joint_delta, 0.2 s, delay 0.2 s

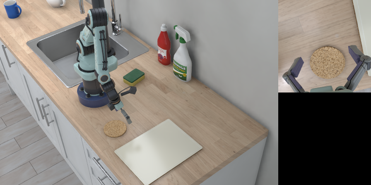R joints 6 35 -12 141 -21 5 -102, 246 -4 964, 6 24 -97, 100 -5 5, 91. Camera 1222 -557 2073, -63 41 -66, 59 81 -6

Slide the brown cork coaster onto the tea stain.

R409298506529627530604501
